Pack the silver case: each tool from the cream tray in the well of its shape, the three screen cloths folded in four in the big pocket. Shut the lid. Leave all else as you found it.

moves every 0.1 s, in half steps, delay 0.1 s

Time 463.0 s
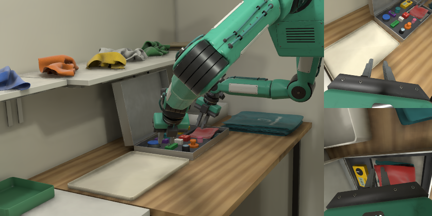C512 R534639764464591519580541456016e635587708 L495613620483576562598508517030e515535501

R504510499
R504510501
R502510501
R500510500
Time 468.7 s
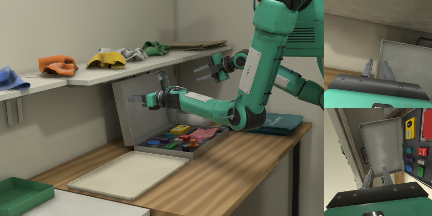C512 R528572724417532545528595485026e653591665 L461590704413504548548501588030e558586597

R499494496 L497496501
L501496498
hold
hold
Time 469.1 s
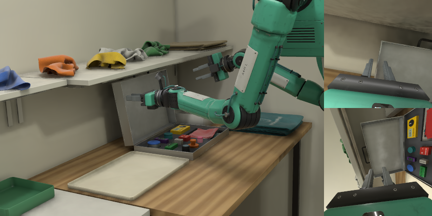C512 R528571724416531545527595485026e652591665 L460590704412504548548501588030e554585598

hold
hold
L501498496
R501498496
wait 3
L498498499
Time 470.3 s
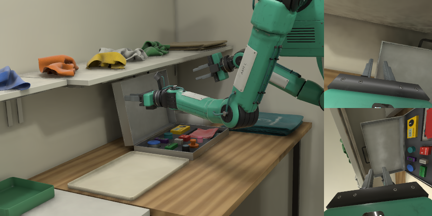C512 R528571724416531545528595485026e652591664 L457590706412504548548500588027e552583599

L471500517
L468498518
L471498517500500500497
L474498514
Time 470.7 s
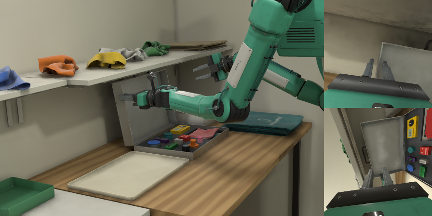C512 R528571724417531545528595485026e652591664 L450590710412503548548500588024e546580604

L479498512
L487498506
L495498502
L498498499
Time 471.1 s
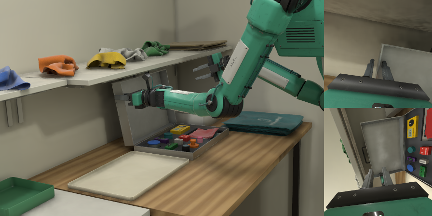C512 R528571724416531545528595485026e652591664 L447590712412503548548500588024e543577606

hold
hold
hold
L503498499500500500497
hold
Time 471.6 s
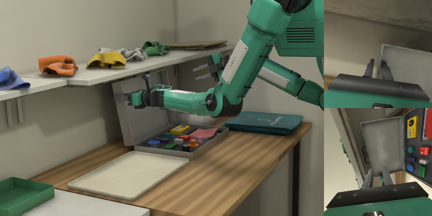C512 R528571724416531545528595485026e652591664 L447590712412504548548500588024e542577606

L503498499500500500497
hold
L501496498500500500497
hold
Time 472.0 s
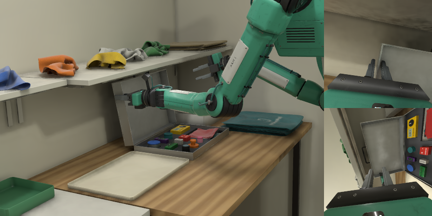C512 R528571724416531545528595485026e652591664 L447591712412504548548500588015e542577607

L501496498500500500497
hold
L503498497500500500497
hold
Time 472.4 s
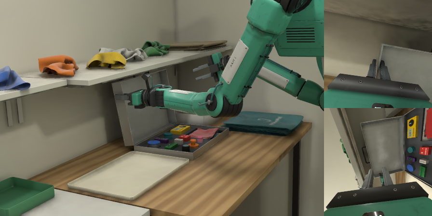C512 R528571724416531545528595485026e652591664 L447590712412504548548501588008e542577607

L501498498500500500497
hold
hold
hold
L499498497500498500500
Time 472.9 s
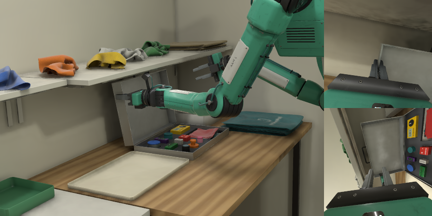C512 R528571724416531545528595485026e652591664 L447590712412504548548500588004e542577606

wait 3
L503496497
L506496494
L512494491
L517492487
L522492485
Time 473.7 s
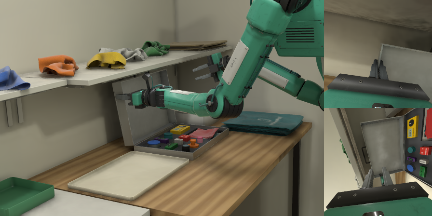C512 R527571724417531545528595485026e652591664 L448590712413504548548500587004e544579605

L525492483
L527492484
L528494482
L529494483
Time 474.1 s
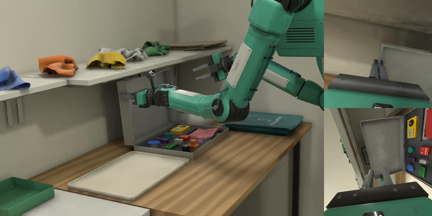C512 R528571724416531545528595485026e652591664 L452589709413504548548500588004e547581603

L529496483
L529498483
L529498483
L529498483
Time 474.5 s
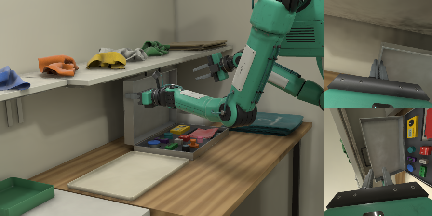C512 R528571724416531545528595485026e652591664 L458588706413503548548500587004e553584599

L528500482
L527500484
L524500485
L516500491
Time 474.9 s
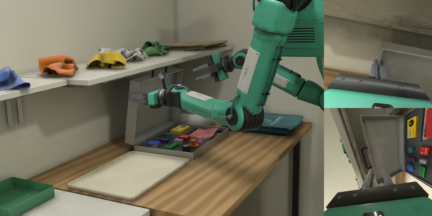C512 R528571724416531545528595485026e652591664 L463589703412503548548500588004e557586596

hold
hold
L511500493
L521502488
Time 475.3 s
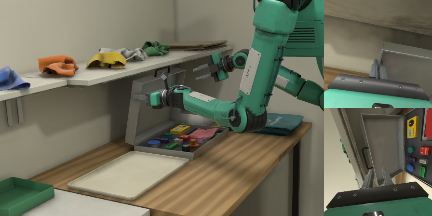C512 R528571724416531545528595485026e652591664 L465589702412503548548500588004e559587595

L529504485
L529506485
L529506485
L529508485
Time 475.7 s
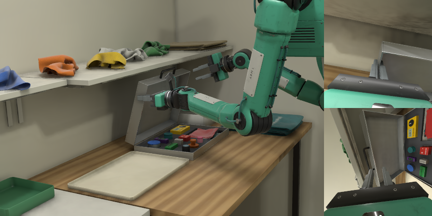C512 R528571724416531545528595485026e652591664 L471590699412503548548500588004e563588591

L529508485
L529510485
L526510486
L526510486
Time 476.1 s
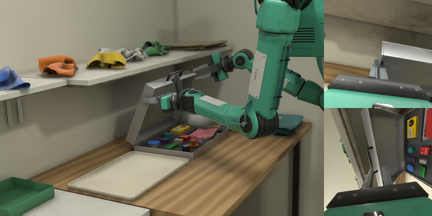C512 R527571724416531545528595485026e652591664 L476592696412503548548500588004e566589588

L526510486
L524510487
L520510490
L518508491
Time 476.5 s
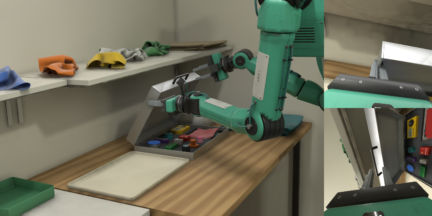C512 R527571724416531545528595485026e652591664 L480594694412503548548500588004e570590585

L515506493
L510504495
hold
hold
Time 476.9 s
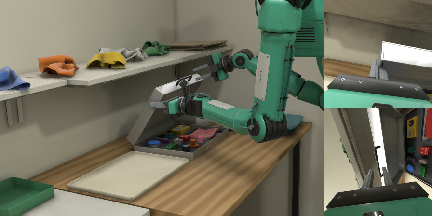C512 R527571724416531545528595485026e652591664 L482596693412503548548500588004e571591583

L504500499
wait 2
R500500500
R495502502
R484504509
R474508514499500502497
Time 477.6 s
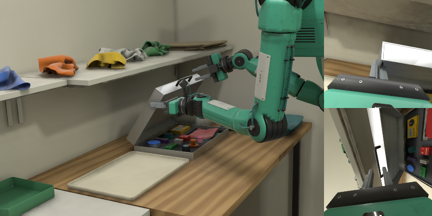C512 R526572725416531545527595485026e650592665 L483596693412503548548500588004e571591583

R469512516e471504522
R466512518500500500500e468504525
R468512518e467502522
R471510517e471502517
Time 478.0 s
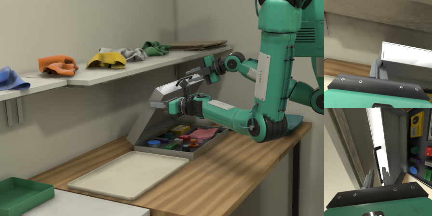C512 R519574728416531545527595485023e646592669 L483596693412503548548500588004e571591583

R481506510
R492502504
hold
R500498500
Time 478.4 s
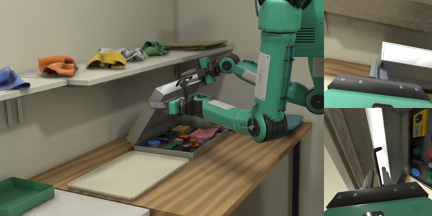C512 R515576730416531545527595485023e642592671 L483596692412503548548500588004e571591583

hold
hold
R503498499500500500496
hold
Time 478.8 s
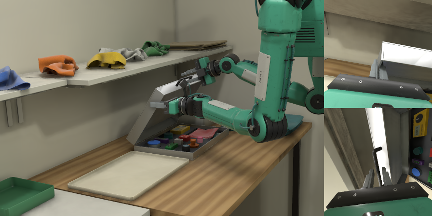C512 R515576730416531545527595485023e641592671 L483596692412503548548500588004e571591583

R503498499500500500496
hold
R503498499500500500496
hold
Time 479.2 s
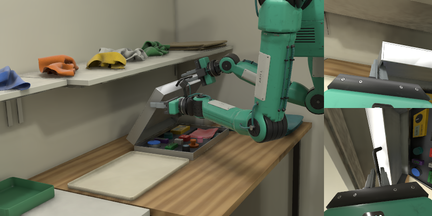C512 R515576730416531545527595485011e641592671 L483596693412503548548500588004e571591583

R503496499500500500497
hold
hold
R503496499
R503496499501500503497
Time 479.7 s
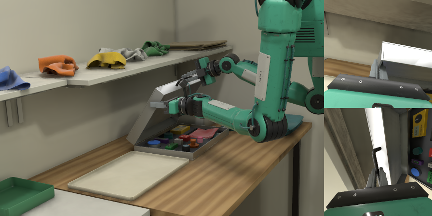C512 R515576730417532545528595485010e641592671 L483596693412504548548500588004e572591583

R503496499501500503506
hold
hold
hold
hold
hold
hold
R504494499
hold
hold
L503498499500500500500
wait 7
L503498499500500500520
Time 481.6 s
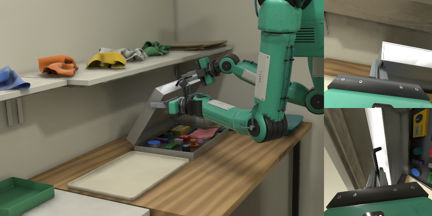C512 R515576730416531545527595485010e641592671 L482596693412504548548500588004e572591583

hold
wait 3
R504494499
hold
L506498496
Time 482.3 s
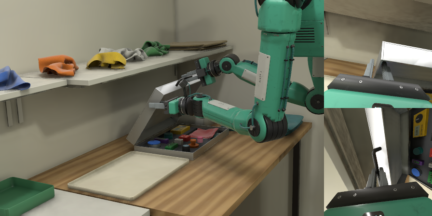C512 R515576730416531545527595485010e641592671 L483596693412504548548500588024e572591583

L513498494500498500500
L523498489
L533496484
L540498476
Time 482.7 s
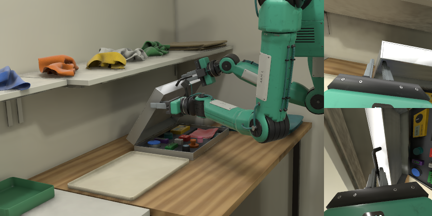C512 R515576730416531545527595485010e641592671 L485596692412504547547500588024e574591582

L541496474
L539498469
L533498461499502497500
L522500450496504492500
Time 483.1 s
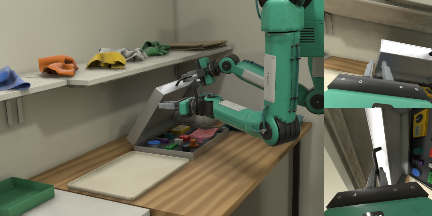C512 R515576730416531545527595485010e641592671 L494596685412504548548500588024e582592574

L513502441493504489500
L508504435493504489500
L507504432493504489503
R510498497500500500500 L507504432491506488500e491496429
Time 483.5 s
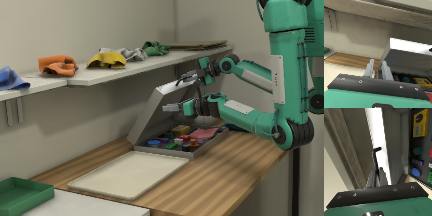C512 R515576730416531545527595485010e641592671 L496597673415514550550500586025e587592561

R515502495499500497500 L506502434491506488514e478494424
R520506492 L508502435490506486500
R523508489497502497500 L511502434490506486513
R528514487496502494500 L513502433490506486500
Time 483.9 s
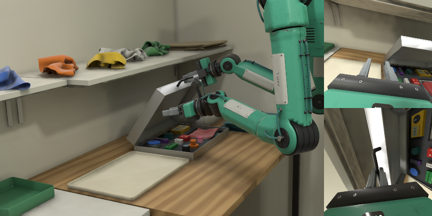C512 R516577730417532545528595485010e643592671 L497597660418524552554501584041e583591549

R531518485496500492500 L513502434490506486513
R536522483494500492500 L511502434491508484500
R538528482494500492500 L510502436491508484513
R538530482494500492500 L511502440490506486500e460468428
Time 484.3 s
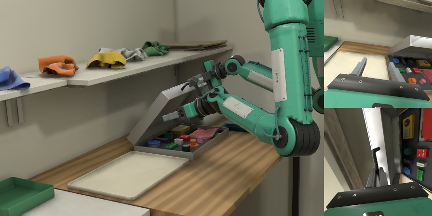C512 R522581727419538544533593482010e648592667 L500598646425537554559500581067e578586531

R538534482494500492500 L512502449491504488500
R536534483494500492500 L508502467494504494500
R534536482493500489500e527494488 L503500484497502497500
R531538484493502489500e527494490 L502498494
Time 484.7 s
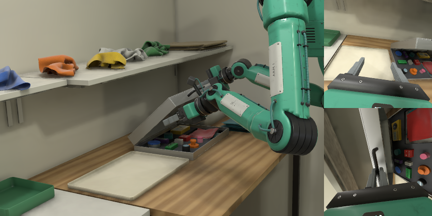C512 R530589722422545542540589479010e656591663 L501599635431547555562500579080e571579518

R531538485494502492500e525494490 L503498499
R529540485494500492500e523496489
R526540486493500491500e519496490
R526540488493500491500
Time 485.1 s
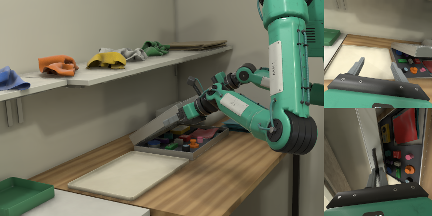C512 R536598719425552541546585476010e662589661 L501599634431547555562500579080e571579517

R523536489494500492500
R515522493496500494500 L502498501
R507506498
hold
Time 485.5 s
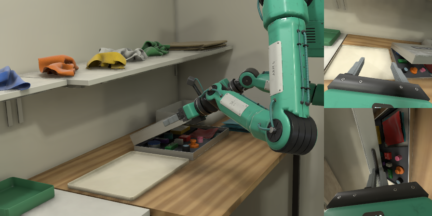C512 R539604717428557539551582473010e664589660 L501599634431547555562500579080e571579518

R502498501
hold
hold
L504498501
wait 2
R502500501
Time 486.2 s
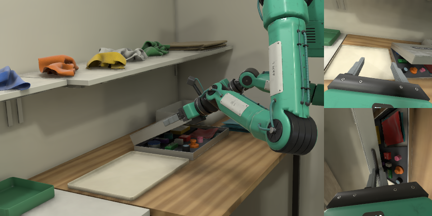C512 R539604717428558539551582473010e664589660 L502599635431547555562500579080e571580518

R505508498
R510518497
R512526496
R515530495
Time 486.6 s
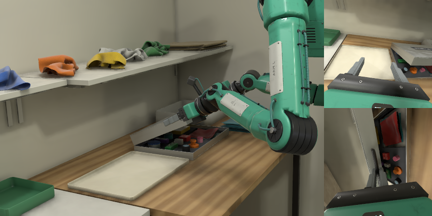C512 R541607716428557539551582473010e665588659 L502599634431547555562500579080e571580518

R515536493
R515538493
R515538495
R515540495
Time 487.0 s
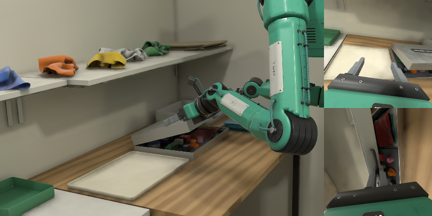C512 R544615715428557539551582473010e668587656 L502599634431547555562500579080e571580518

R512540496e511496498
R512540496e511496500
R510538497e507496498
R510536497e503498497
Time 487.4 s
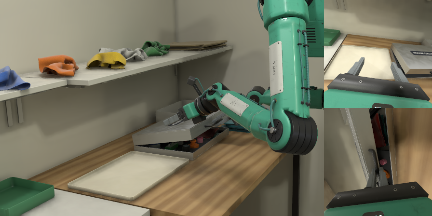C512 R546624714428557539551582473010e671586655 L502599634431547555562500579080e571580518

R507532498e501500496
R507528498e499500497
R504522499e499500497
R504518499e498500499
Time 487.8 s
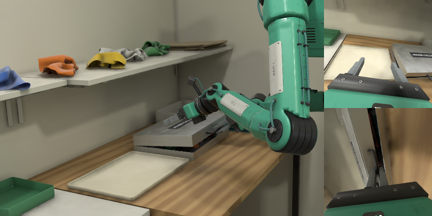C512 R547631713428557539551582473010e671586654 L502599634431547555562500579080e571580518

hold
R502502501
hold
hold
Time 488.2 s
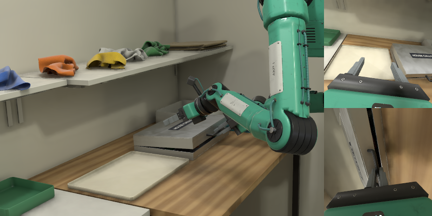C512 R547633713428557539551582473010e671586654 L502599634431547555562500579080e571580518

hold
R502502501
R502504501
R502506501
R502506501497502501500
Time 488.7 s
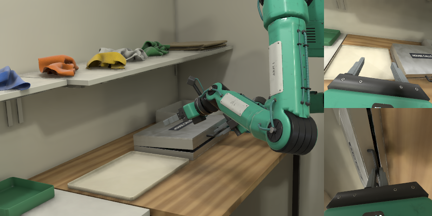C512 R547633713428557539551582473010e671586654 L502599634431547555562500579080e571580518

R502506501
R502506501
R502506501
R502506501
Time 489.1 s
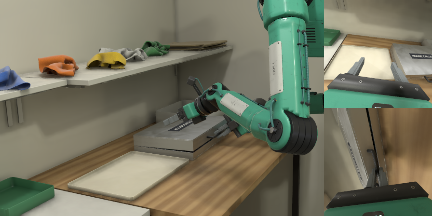C512 R547635713428557539551582473010e671586654 L502599634431547555562500579080e571580518

R502506501
R502506501
R502504501
R502504501
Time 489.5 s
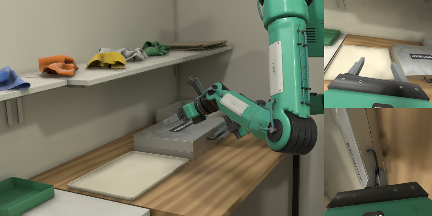C512 R547636713428557539551582473010e670586653 L502599634431547555562500579080e571580518

hold
hold
R502502501498500499514
hold
hold
